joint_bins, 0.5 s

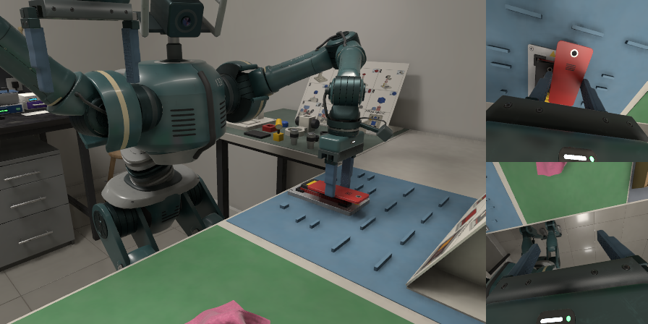R joints 7 134 21 98 -40 106 -158, 312 -356 1140, 0 0 -100, 0 -100 0, 110. L joints 117 29 -115 101 -68 74 -117, 449 104 876, 1 -2 -100, -3 -100 2, 55. Torso joints 257. Base. Camera 796 -591 1195, -63 70 -33, 74 67 0

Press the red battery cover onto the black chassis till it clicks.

128 128 128 128 128 128 128 255 139 151 118 163 121 125 139 107 128 128 128 128
